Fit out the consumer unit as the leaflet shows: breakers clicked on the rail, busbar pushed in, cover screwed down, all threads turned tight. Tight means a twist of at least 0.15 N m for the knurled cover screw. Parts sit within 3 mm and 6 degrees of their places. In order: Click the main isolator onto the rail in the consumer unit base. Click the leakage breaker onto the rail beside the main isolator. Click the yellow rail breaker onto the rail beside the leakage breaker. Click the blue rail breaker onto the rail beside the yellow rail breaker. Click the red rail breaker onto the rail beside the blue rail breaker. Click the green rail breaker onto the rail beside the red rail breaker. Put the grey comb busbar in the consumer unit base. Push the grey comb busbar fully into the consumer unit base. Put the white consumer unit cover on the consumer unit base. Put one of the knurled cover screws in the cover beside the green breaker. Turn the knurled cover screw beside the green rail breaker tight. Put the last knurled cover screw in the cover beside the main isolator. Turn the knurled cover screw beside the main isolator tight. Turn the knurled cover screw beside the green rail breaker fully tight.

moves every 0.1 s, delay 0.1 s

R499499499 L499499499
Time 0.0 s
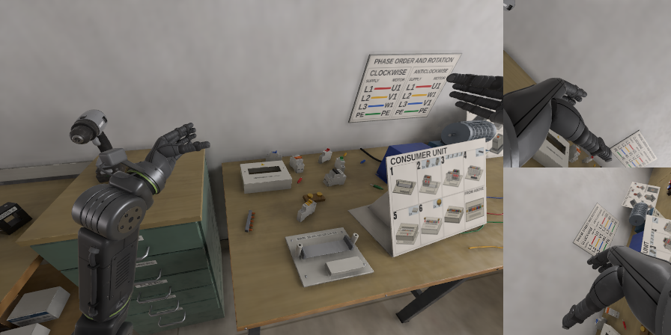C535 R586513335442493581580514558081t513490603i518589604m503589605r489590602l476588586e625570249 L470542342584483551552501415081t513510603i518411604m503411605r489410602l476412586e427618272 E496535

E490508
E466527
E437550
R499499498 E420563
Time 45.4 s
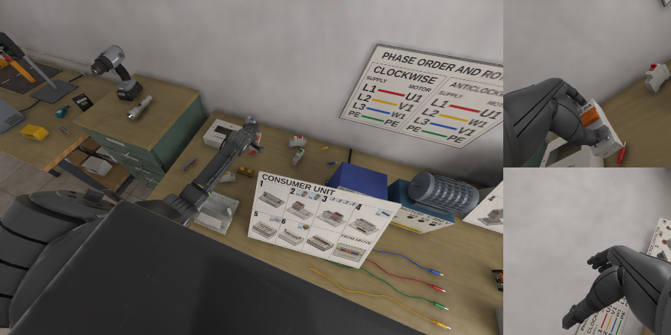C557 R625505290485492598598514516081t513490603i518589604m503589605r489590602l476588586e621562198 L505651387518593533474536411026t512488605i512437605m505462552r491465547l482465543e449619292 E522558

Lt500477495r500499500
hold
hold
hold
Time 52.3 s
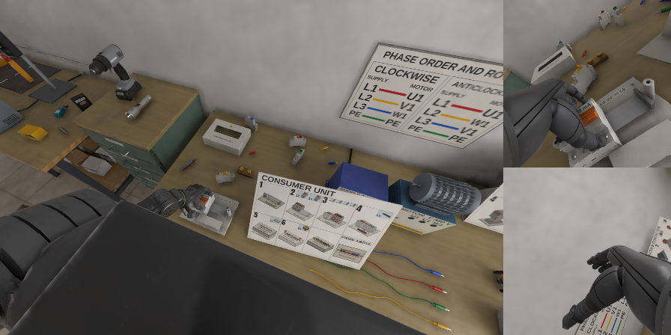C558 R624505290484493599598514516081t513490603i518589604m503589605r489590602l476588586e621562195 L453673322517598495461502408039t513496604i513425606m505463560r492466553l482466548e394599251 E522558

L510469517506491500500i500507500
L519471533510483500500t500495500i500510500
L527478549510476497500t500496500i500505500
L532485558506473494500t500496500i500504500
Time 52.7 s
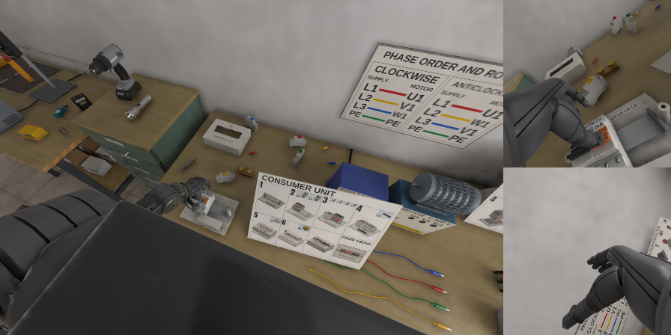C558 R624505290485493599598514516081t513490603i518589604m503589605r489590602l476588586e621562195 L456664329517598503471508405030t513491604i513433606m505463563r492466555l482468550e397601247 E522558

L533491564497472488500t500496500
L532495562490474484500t500496500
L524505548489481485500t500495500i500507499m500500499l501499499
L516513530492488489500t500499500i500501500m500501500l501500500
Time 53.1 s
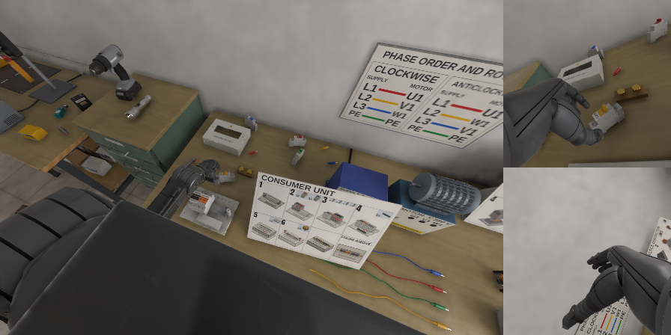C558 R624506290485493599598515516081t513490603i518589604m503589605r489590602l476588586e620562195 L466662348527596506501506400024t513486604i513435606m505463563r492466555l482468550e417617253 E522558

L508514514
hold
hold
hold
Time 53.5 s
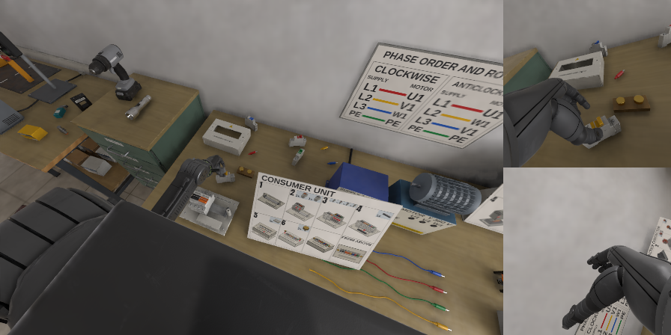C558 R624505289484493599598515516081t513490603i518589604m503589605r489590602l476588586e621562195 L470665353534594503508500400023t513486604i513436606m505464563r492466555l482468550e425621260 E522558

L499500501500500500500
hold
hold
L499511501
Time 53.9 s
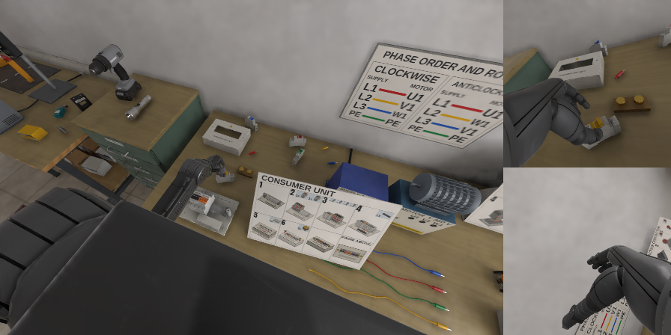C558 R624506290484493599598515516081t513490603i518589604m503589605r489590602l476588586e621562195 L470666353534594503508500400023t513486604i513436606m505464563r492466555l482468550e425621260 E522558

L499522502t500498500i500504500
L499531502499500499500t500496500i500506500
L499531501t500496500i500506500
L499523499t500496500i500507500m500499500
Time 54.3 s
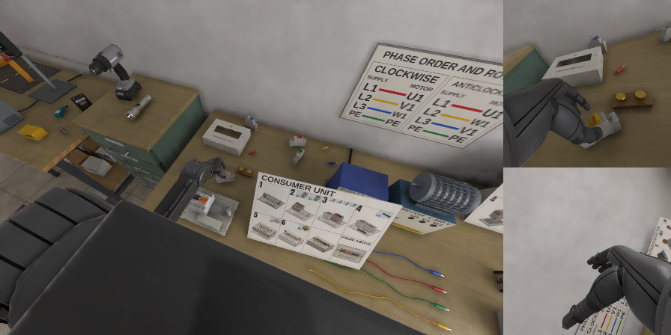C558 R624506290484493599598515516081t513490603i518589604m503589605r489590602l476588586e621562195 L470673354534594502508500400018t513483604i513441606m505464563r492466555l482468550e427621261 E522558

L499513499t500496500i500507500
Lt500496500i500507500
Lt500496500i501507500
Lt500496500i501507500
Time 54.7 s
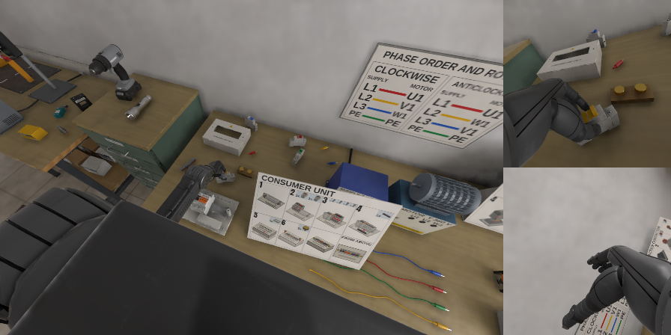C558 R624505290484493599598515516081t513490603i518589604m503589605r489590602l476588586e621562195 L470677354535594502508499400011t513479604i513448606m505463563r492466555l482468550e427622262 E522558

Lt500496500i501507499
Lt500496499i501506498
Lt501488497i502513495m500500498r500500498l500499498
Lt502480493i504519491m500500497l500500498
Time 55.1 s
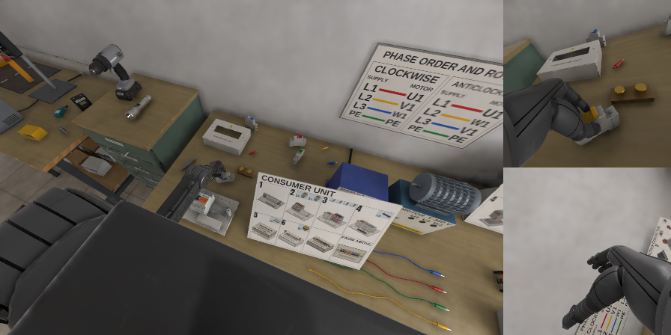C558 R624506290484493599598515516081t513490603i518589604m503589605r489590602l476588586e621562195 L470677354534594502508499400008t513478605i514452606m505463562r492466555l482468550e427622262 E522558

Lt502478492i504520490r500500497
Lt502478492i504521490m500500497l501500498
Lr500500498
L499498500t502479493m500500497r500500498l501500498
